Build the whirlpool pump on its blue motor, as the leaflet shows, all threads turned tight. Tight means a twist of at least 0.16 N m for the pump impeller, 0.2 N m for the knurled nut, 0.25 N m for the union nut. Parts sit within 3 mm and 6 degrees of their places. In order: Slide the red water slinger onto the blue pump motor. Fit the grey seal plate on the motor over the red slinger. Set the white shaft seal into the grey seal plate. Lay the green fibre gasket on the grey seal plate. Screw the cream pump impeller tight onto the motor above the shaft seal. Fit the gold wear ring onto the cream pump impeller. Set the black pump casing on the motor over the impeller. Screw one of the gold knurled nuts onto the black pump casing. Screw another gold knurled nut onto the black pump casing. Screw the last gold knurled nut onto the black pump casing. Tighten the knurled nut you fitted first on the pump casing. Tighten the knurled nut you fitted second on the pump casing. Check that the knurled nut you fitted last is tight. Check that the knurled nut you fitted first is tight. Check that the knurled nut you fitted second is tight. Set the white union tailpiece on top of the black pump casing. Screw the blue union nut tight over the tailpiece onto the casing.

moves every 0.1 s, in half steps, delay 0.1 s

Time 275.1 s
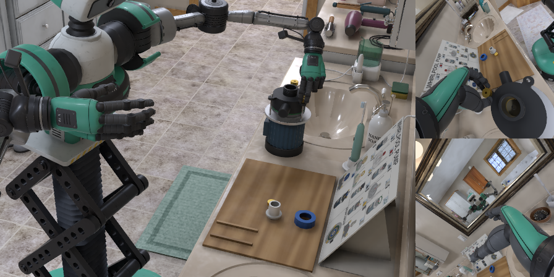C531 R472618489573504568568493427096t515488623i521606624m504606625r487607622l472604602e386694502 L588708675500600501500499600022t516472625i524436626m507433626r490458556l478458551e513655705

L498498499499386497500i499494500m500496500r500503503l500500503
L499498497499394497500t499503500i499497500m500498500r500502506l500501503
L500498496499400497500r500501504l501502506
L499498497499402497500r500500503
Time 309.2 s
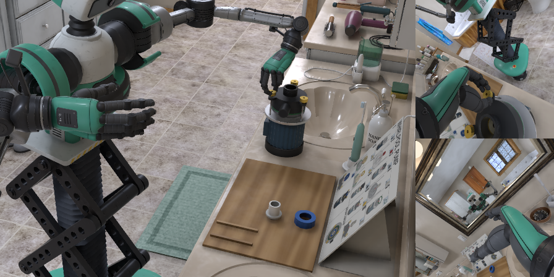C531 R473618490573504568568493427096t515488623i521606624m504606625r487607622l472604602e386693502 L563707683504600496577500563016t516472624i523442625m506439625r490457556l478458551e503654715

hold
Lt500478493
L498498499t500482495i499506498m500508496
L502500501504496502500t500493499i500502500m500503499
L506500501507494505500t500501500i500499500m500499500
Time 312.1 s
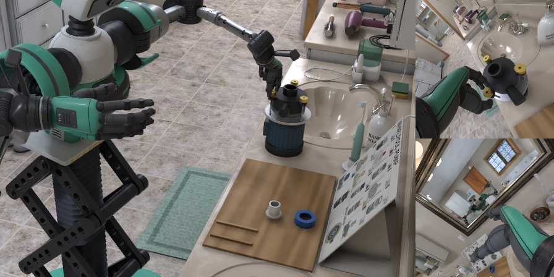C531 R472618490573504568568493427096t515488623i521606624m504606625r487607622l472604602e386693502 L563707683502600499465499406032t515477624i523430626m506430625r490460566l479460559e494654721

hold
Lt500499500i500502500
L502500501501502503500t500495500i500506500m500505500
L504500500503502503500i500507500
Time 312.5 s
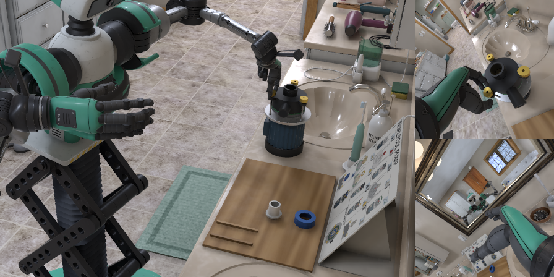C531 R472618490573504568568493427096t515488623i521606624m504606625r487607622l472604602e386693502 L563707683501600499470499404031t515477624i523431626m506430625r490460566l479460559e496654720

L503500499503504503500t500495500i500507500m500505500
L500500500502508501500t500496500i500502499m500505500
L500500500500516500500t500496500m500505500
L500500500500524500500t500497499i500505499m500501499
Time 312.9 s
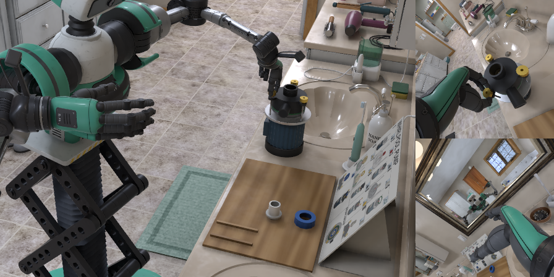C531 R472618490573504568568493427096t515488623i521606624m504606625r487607622l472604602e386694502 L564707683499600501468500405021t515472625i524436626m506436626r490460566l479460559e496654719

L500500500499548502500t501490497i499509498m500503498r500500498l500500498
L498500499497580501500t501486496i499511498m500505497r500500497e430498539
L498500499497604501500l500500497
L498500499497612501500t501485496i498510497m500506498r500500497
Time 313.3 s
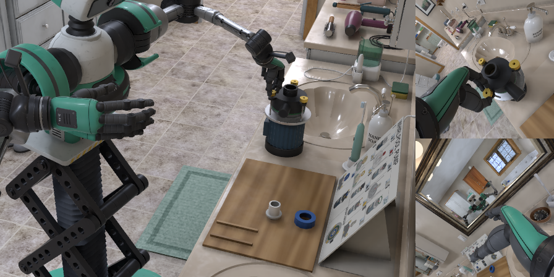C531 R472618490573504568568493427096t515488623i521606624m504606625r487607622l472604602e386694502 L564707683499600501438500421018t515470624i524437626m506437625r490460565l479460558e489654724

L496500498497614501500t502484495i498511497m499507498r500500497l501500498e403498532
L496502498497612501500t502482494i498512496m499508497r500500497l501499498
L498502499496606500500t503481494i498513496r500500497l500499498
L497502501496598500500r500500497l500500498e467484505
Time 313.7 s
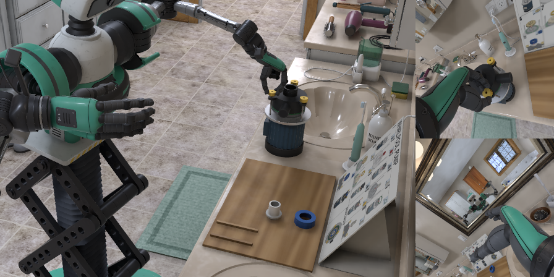C531 R472618490573504568568493427096t515488623i521606624m504606625r487607622l472604602e386693502 L564707683499600501400499498017t515469624i525437626m506437625r490460561l479460555e468653731

L497500501496592500500l500500498
L498500499497592501500t502482494r500499498l500500498
L500500500497594501500
L500500500497600501500
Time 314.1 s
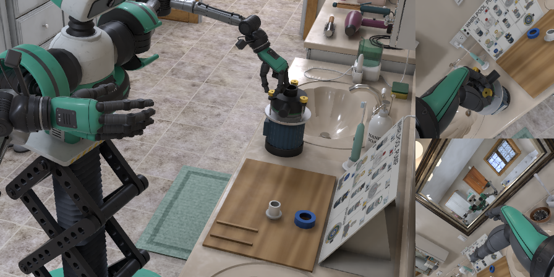C531 R472618490573504568568493427096t515488623i521606624m504606625r487607622l472604602e386694502 L563707683499600501415499553016t516469624i525438626m505437625r491460558l479460553e468652731

L499500502497606501500r499499499l500499499
L500500500499612502500
L500500500499614502500
L500500500499614502500t501482494m501508497r500499499
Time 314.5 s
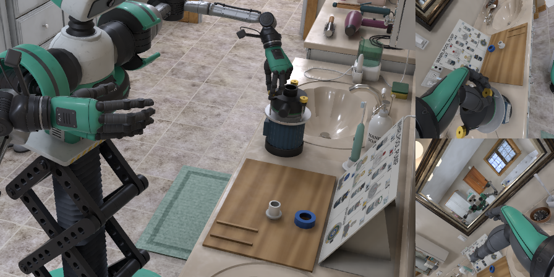C531 R472618490573504568568493427096t515488623i521606624m504606625r487607622l472604602e386694502 L564707683499600500472499596016t516469624i525438626m505437625r490458557l478459551e480655727

L499500502499614502500
L499498502500614500500
L499498502500614500500e582494442
L499498502499586502500
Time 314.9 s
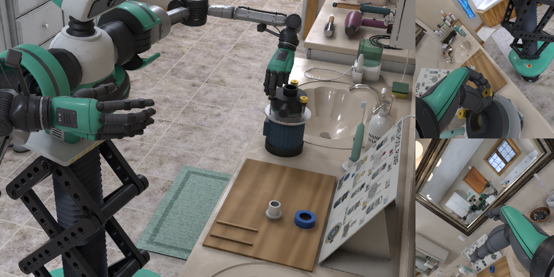C531 R472618490573504568568493427096t515488623i521606624m504606625r487607622l472604602e386694502 L564707683500600500558500582017t516469624i525438626m506437625r490458556l478459551e503655715

L499498502501544503500
hold
Lt500488496i497510497m500505498r500499499
Lt501486496
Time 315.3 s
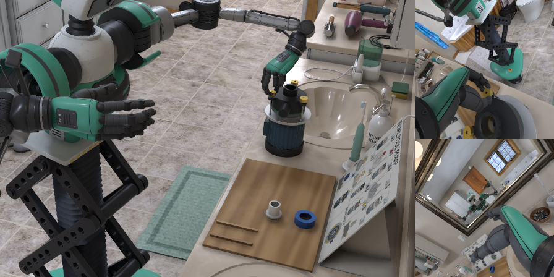C531 R472618489573504568568493427096t515488623i521606624m504606625r487607622l472604602e386693502 L564707683499600500579501561017t515469624i525438626m506437625r490458556l478459551e506654711

L499498502501494498500t500493498i499505498m500503499
L499498502501488498500t501500500i501500500m501500500r500501500
L499500502501462498500t500501500i501499500m500499500
L497500501503422499500t501501500i500499500m500498500
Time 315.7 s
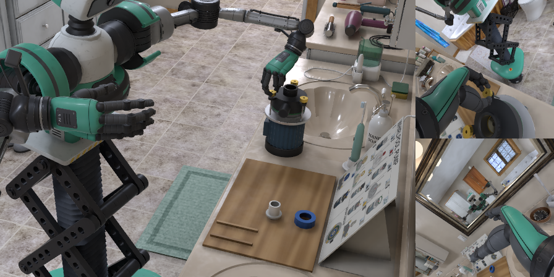C531 R472618489573504568568493427096t515488623i521606624m504606625r487607622l472604602e386693502 L564707683499600500577500564019t515470624i525437626m506437625r490457556l478459551e506654712

L497500501501392498500t501501500i499498500m500498500
L497500501501382498500t501503500i500497500m500497500e407508562
L498500499499380497500t500505500i499493500m500494500r500500503l501502502
L499500497499380497500t499504500i499494499r500501503l500502505e398512549
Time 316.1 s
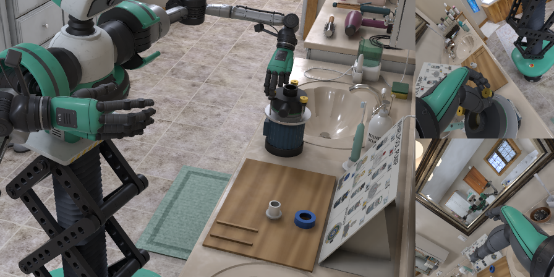C531 R472618490573504568568493427096t515488623i521606624m504606625r487607622l472604602e386693502 L563707684499600501523499597024t516472624i525435626m506433626r490458556l478459551e493655722

L499496497499382497500i499497499m500498500r500501507l500502505
L497498497499386497500r500501505l500501503
L496498498499392497500l501500502e428488519
L497496497500400496500m500501500r500500502l501500502
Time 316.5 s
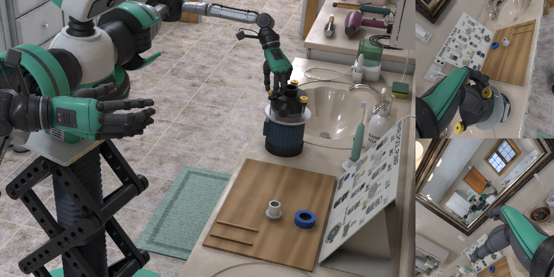C531 R472618490573504568568493427096t515488623i521606624m504606625r487607622l472604602e386694502 L563708683498600501438498578032t515476624i524430625m506429625r490459563l478461556e471655730

L498496495500406496500r500500502
L498502495501408498500r500500502l500500502e487484501
L498498495501406498500r500500502e503502499
L499498497501402498500
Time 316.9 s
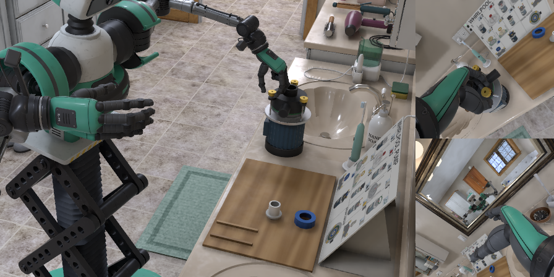C531 R472618490573504568568493427096t515488623i521606624m504606625r487607622l472604602e386694502 L563708683498600500403498523032t515476624i524430625m506430625r490459565l479461559e467652731

L501494498502392496500l500500501
L500498500503386497500
L503498499503382497500
L505500498503382499500
